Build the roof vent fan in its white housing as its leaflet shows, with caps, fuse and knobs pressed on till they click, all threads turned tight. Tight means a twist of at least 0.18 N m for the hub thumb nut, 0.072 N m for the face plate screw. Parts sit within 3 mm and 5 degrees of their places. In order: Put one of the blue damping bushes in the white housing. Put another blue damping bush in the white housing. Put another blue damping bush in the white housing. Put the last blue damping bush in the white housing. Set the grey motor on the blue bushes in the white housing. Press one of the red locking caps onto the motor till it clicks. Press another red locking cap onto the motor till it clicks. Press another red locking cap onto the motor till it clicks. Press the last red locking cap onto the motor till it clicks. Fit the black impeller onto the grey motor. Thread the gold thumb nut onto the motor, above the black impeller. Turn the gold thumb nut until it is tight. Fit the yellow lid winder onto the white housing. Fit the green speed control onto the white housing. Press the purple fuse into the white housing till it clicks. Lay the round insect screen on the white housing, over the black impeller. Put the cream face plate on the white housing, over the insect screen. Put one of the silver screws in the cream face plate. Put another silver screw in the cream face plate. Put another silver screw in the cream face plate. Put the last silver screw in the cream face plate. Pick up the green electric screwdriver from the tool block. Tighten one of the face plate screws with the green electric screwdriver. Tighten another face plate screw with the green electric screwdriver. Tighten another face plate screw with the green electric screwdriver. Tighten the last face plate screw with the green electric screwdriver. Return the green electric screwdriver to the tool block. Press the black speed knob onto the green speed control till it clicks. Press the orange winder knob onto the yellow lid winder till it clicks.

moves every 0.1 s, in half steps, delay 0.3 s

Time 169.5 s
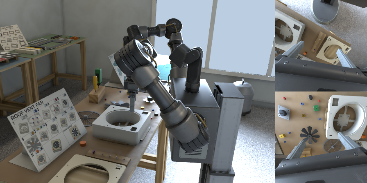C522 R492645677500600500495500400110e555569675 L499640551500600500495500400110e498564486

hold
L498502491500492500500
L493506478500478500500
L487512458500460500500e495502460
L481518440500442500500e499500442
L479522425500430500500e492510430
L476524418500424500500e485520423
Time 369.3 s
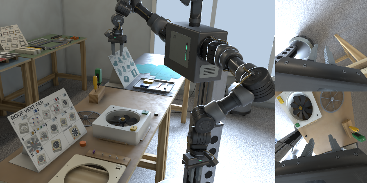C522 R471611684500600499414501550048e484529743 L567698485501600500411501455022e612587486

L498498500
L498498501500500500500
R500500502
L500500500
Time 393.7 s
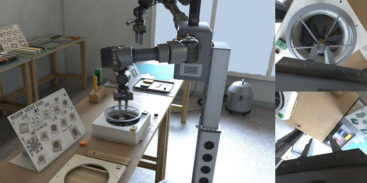C522 R506608743500600500452500588048e551527784 L484688630500600500402500480024e471590578

L500528500
L502534500
L502530499
L500516498
hold
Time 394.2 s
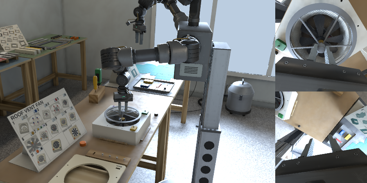C522 R506608743500600500452500588048e551526784 L484692630500600500402500480024e472594579

L500500500
hold
hold
L500502500
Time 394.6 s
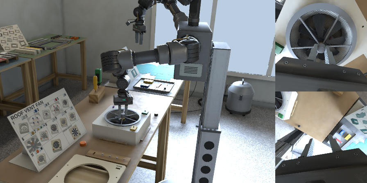C522 R506608743500600500452500588048e551526784 L484695630500600500402500480024e472595579

L500506500
L500508500
L500508500
L502506500
hold
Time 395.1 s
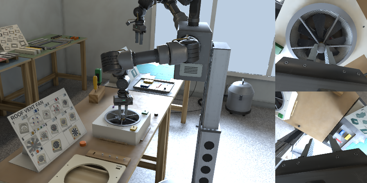C522 R506608743500600500452500588048e551526784 L484696630500600500402500480024e472596579

hold
hold
L500502500500498500514
hold
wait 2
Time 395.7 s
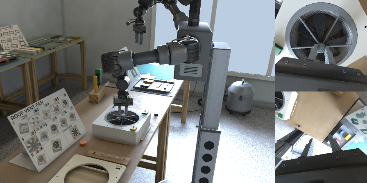C522 R506608743500600500452500588048e551526784 L484697630500600500402500480024e472597579

L499490498
L499472496
L496462483500498500522
L493466461500494500500
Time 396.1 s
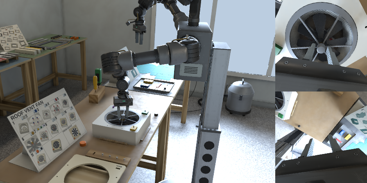C522 R506608743500600500452500588048e551527784 L484697630500600500402500480038e472597579

L487476433500488500500e507474436
L482482410500482500500e514474413
L478488394500478500500e523478392
L474494381500476500500e534482381
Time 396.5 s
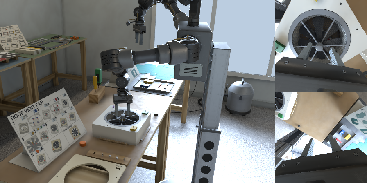C522 R506608743500600500452500588048e551526784 L483690625500600500403500477060e472591570

L475498379500474500500
L474500381500472500500
L471504380498468500500
L468508382498466500500
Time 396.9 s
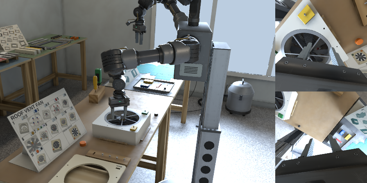C522 R506608743500600500452500588048e551526784 L478688603500600500408500462060e479587547

L466514383500462500500e556498421
L463520385500458500500e550500436
L461524386500452500500e545504447
L459528386500448500500e541510456
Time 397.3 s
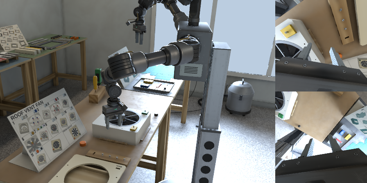C522 R506608743500600500452500588048e551527784 L472689578500600500419500442060e490587528

L462530392500448502500e530514470
L467528396498450501500
L473522412498460501500
L483514434500472500500
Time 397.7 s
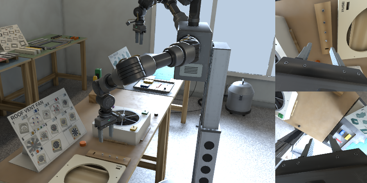C522 R506608743500600500452500588048e551526784 L464695554501600500444501417060e499589519

L489506460500484500500
hold
L500500498
hold
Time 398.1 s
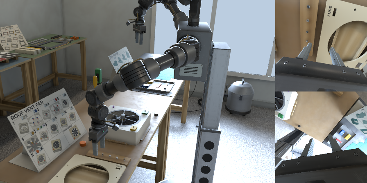C522 R506608742500600500452500588048e551526784 L459699538501600500467501406060e502591516

hold
L502522500
L502542500500500502500
L502556500
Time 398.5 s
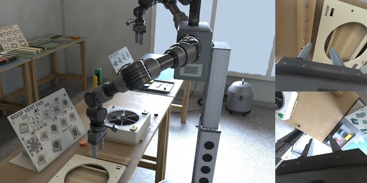C522 R506608743500600500452500588048e551526784 L459699537501600500468500405060e502591516

L500558502
L500550502
L500536502
hold
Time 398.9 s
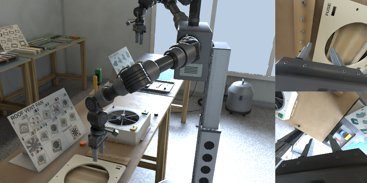C522 R506608743500600500452500588048e551526784 L459708537500600500468500405060e500597519

L502504500
hold
L500500500500500500460
L500500500500500500460
